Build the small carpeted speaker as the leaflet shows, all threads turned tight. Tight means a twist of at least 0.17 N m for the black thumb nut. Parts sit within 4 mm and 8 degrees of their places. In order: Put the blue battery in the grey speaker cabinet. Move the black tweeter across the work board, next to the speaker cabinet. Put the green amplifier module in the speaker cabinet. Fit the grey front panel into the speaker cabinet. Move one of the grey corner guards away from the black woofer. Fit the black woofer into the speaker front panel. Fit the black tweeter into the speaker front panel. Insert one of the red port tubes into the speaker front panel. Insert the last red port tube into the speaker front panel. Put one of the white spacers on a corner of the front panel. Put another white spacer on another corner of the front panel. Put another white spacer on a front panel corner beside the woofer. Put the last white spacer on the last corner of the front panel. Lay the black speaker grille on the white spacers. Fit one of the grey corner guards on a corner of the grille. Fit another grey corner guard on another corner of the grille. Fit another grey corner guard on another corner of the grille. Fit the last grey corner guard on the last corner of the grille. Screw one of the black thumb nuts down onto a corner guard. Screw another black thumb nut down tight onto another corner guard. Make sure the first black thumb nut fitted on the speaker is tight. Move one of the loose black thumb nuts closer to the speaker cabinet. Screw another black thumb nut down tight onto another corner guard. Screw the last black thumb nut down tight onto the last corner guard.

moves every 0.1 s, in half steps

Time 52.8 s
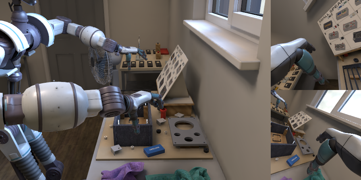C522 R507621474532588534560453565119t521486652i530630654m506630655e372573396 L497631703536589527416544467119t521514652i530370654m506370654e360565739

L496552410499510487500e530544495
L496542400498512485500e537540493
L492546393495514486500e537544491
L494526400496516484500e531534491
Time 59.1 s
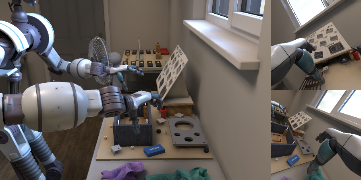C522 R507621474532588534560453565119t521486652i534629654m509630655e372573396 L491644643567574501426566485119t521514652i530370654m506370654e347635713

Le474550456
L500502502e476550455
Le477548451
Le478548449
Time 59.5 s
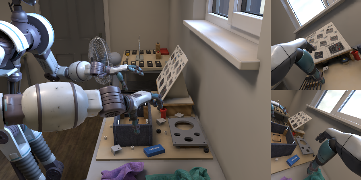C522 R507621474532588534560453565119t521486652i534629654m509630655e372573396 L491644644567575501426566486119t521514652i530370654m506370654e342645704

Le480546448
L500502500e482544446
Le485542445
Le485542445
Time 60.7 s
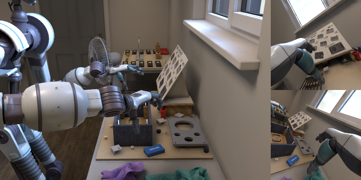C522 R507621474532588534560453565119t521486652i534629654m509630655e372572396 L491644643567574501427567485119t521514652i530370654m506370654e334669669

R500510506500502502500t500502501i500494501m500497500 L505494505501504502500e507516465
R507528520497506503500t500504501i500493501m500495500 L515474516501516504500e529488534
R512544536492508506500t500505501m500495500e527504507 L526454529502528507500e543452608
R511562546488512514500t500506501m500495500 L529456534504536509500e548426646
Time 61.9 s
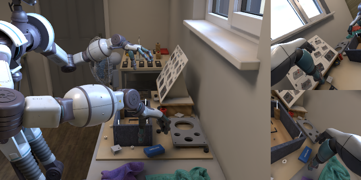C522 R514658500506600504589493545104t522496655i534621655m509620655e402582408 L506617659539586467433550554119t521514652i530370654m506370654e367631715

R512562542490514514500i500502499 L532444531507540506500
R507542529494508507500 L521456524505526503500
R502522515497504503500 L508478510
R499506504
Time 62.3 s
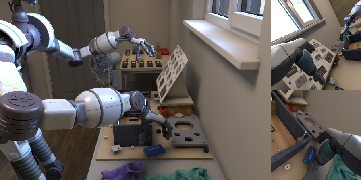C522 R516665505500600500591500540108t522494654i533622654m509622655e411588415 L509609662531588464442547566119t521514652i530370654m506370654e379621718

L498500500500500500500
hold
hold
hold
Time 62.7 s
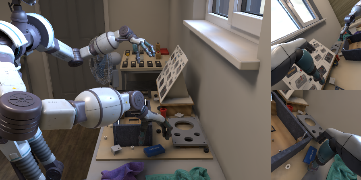C522 R515665505500600500591500540108t522494654i533622654m509622655e411588415 L509610662531588464442547566119t521514652i530370654m506370654e380621718

hold
R502518500500502500500
R502538499
R500552498
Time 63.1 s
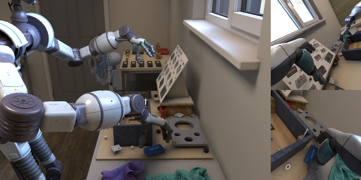C522 R516671505500600500592500540108t522494654i533622654m509622655e411590416 L509610662531588464442547566119t521514652i530370654m506370654e379621718

R500548498
R502542500
R500534500
R500518502
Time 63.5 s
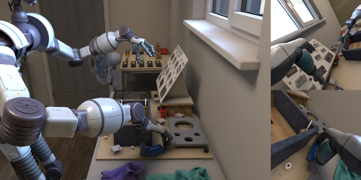C522 R516679504500600500592500540108t522494654i533622654m509622655e412594417 L509610662531588464442547566119t521514652i530370654m506370654e380621718

R500506502
hold
hold
Ri500497500m500499499
R500500500500502500500t500503499i500494500m500496499
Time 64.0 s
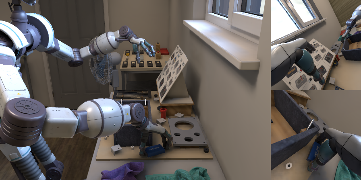C522 R516679505500600500592500540108t522494654i533621654m509622655e412594417 L509610662531588464442547566119t521514652i530370654m506370654e380621718

Ri500494500m500495500
R500500500500500500500t500503499i500494500m500494500
Rt500505500i500494500m500494500
Rt500507500i500494500m500495500
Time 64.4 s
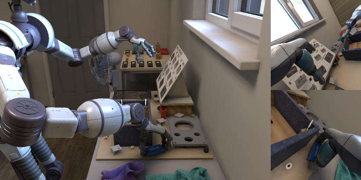C522 R516679505500600500592500539095t522498653i533613654m509615654e412594417 L509610662531588464442547566119t521514652i530370654m506370654e380621718

Rt500507500i500494500m500495500
Rt500506500i500494500m500495500
Rt500501500i500499500m500495500
Rt500503500i500498500m500500501
Rt500512501i500495500m500497500
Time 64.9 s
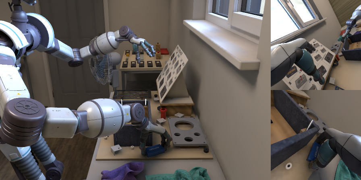C522 R516679505500600500592500539087t522503653i534609654m509610655e412594417 L509610662531588464442547566119t521514652i530370654m506370654e380621718

Rt500520500i500491500m500493499
R500494500t501525500i499488500m500489499
R500468500
R500436500t501524499i499487500m500489499e499466489
R500404502e499454485
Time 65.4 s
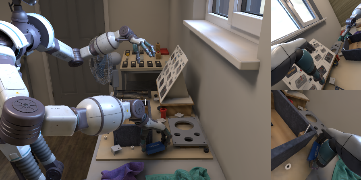C522 R516673505500600500592500539084t521505653i534609654m509610654e411591416 L510609662531588464442547566119t521514652i530370654m506370654e380621718

R501386504e501452486
R498388516500498502500e506460493
R498394533e514466501
R497404553e526472511
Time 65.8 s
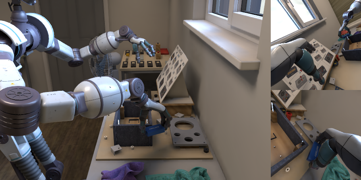C522 R516650508500600500592500540084t521505653i534609654m509610654e412583414 L509609662531588464442548566119t521514652i530370654m506370654e380621718

R495416571e538480520
R493424587500498500500e550484531
R492432599500496500500e558486541
R489446609e564492551
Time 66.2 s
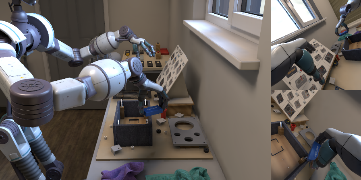C522 R514634525500600500591500541084t521505653i534609654m509610654e422579421 L509610662531588464442547566119t521514652i530370654m506370654e380621718

R490454613500498500500e568496558
R489470617500498500500e570500567
R489480621500496500500e570504573
R488486623e569504579
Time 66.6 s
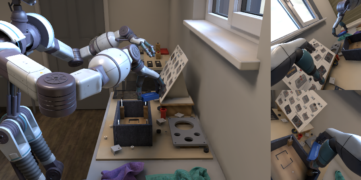C522 R512627550500600500590500543084t521505653i534609654m509610654e437579434 L509609662531588464442547566119t521514652i530370654m506370654e380621718

R487498620t502524500i499486500e566510584
R487508620502496500500e561514587
R489514621e556516590
R489526619e551522595
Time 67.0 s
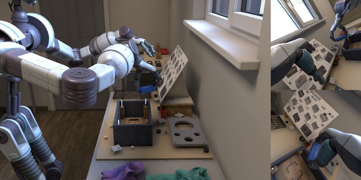C522 R509628575499600501589500545084t522505653i534609654m509610654e450581453 L509610662531588464442547566119t521514652i530370654m506370654e380621718

R488536614500498498500e542526595
R489548609500496498500e535532593
R488560604e527538589
R489574594e520546583
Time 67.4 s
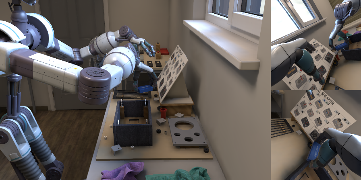C522 R507638599499600500589501546084t522505653i534609654m509610654e458588473 L509610662531588464441547566119t521514652i530370654m506370654e380621718

R491582584500498498500e510550575
R491598568500496498500e501556562
R493604552e492558549
R495612530e486560532
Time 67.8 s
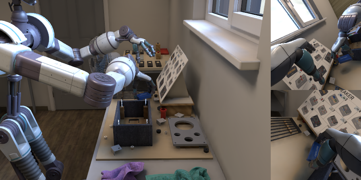C522 R505658614499600500588501548084t522505653i534609654m509610654e459599488 L509610662531588464442547566119t521514652i530370654m506370654e380621718

R499608514e483556520
R499590504e484546508
R500562500
R500532498
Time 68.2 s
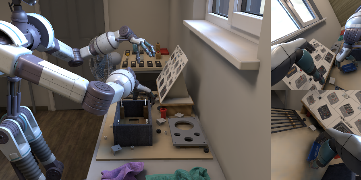C522 R505676617500600500588500548084t522505653i534609654m509610654e456608491 L509610662531588464442547566119t521514652i530370654m506370654e380621718

R499514498
R500502498
hold
hold
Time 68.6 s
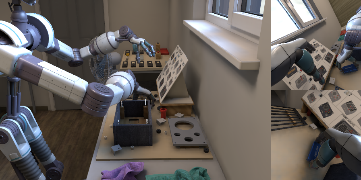C522 R505678617500600500588500548084t522505653i534609654m509610654e456610491 L509610662531588464442547566119t521514652i530370654m506370654e380621718

R500498500
hold
R500502500
R500506500
hold
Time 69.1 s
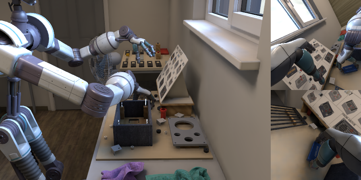C522 R505679617500600500588500548084t522505653i534609654m509610654e455610491 L509610662531588464442547566119t521514652i530370654m506370654e380621718

hold
R500502500t502518500i499490500m500492499
Rt500506500i500497500m500497500
Rt500499500i500501500m500501500
hold
Rt500499500i500501500m500501500
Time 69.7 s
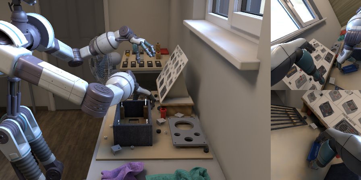C522 R505679617500600500588500548089t522502653i534611654m509611654e455610491 L509610662531588464442547566119t521514652i530370654m506370654e380621718

Rm500501500
Rt500498500i500503500m500503500
Rt500494500i500508500m500507500
Rt500493500i500508500m500507500
Rt500496500
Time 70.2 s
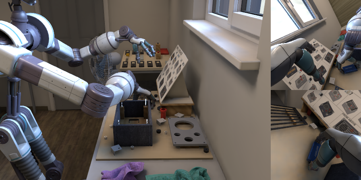C522 R505679617500600500588500548102t522496653i534619654m509618655e455610491 L509610662531588464442547566119t521514652i530370654m506370654e380621718

Rt499500500
Rt500501500
R500496500t500501500
R500482500
R500466500
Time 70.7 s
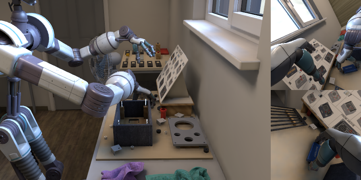C522 R505677617500600501588500548102t521497653i534619654m509619655e456610491 L509610662531588464442547566119t521514652i530370654m506370654e380621718

R500456500e510474494
R500458498
R500470500
R500488500
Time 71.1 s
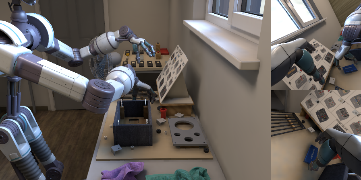C522 R505670617500600501588500548102t521497653i534619654m509619654e457605490 L509610662531588464442547566119t521514652i530370654m506370654e380621718

hold
hold
hold
R500496500500482500500t500502500i500497500m500498500
R500494500500462500500t500506500i500493500m500495500
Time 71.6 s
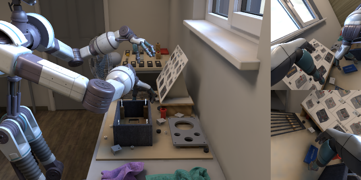C522 R505669617500600500586500552101t521497653i534619654m509619654e457605490 L509610662531588464442547566119t521514652i530370654m506370654e380621718

R500492498500444500500t500509500i500491500m500492500e509462473
R499496498500434502500t500510500i500490500m500490500e512454476
R500494498501432502500t500510500m500489500
R500494500501432502500t500504500i500494500m500495500e516448496
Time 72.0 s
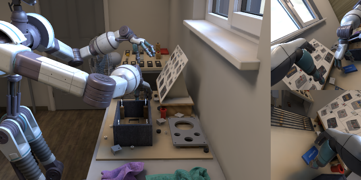C522 R505668616500600499555500583079t522508653i534607654m509608655e460596485 L509610662531588464442547566119t521514652i530370654m506370654e380621718

R500494500501434502500t500504500i500495500m500495500
R502492500502438500500t500503500
R500496500501440502500t500506500i499497500m500496499
R500494500500438502500t499500500i500499500m500499500
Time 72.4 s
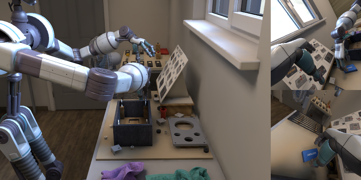C522 R505667616500600500512500599069t522513653i534602654m509603654e461592487 L509610662531588464442547566119t521514652i530370654m506370654e380621718

R500492502500434502500t500501500i500499500m500499500
R500494502500434502500m500500501e503514552
R500496502500440502500
R500494502500452500500
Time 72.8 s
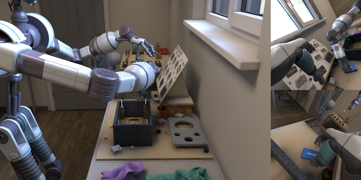C522 R505665616500600500467500594068t522514653i534602654m509602655e462595497 L509609662531588464442547566119t521514652i530370654m506370654e380621718

R498496501500468502500
R500498500498484501500
R500498500498492500500
hold
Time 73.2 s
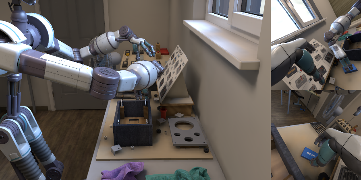C522 R505665616500600500452500588067t522514653i534602654m509602655e462596502 L509609662531588464442547566119t521514652i530370654m506370654e380621718

R500500500500500500500
hold
hold
R500520500500498500500
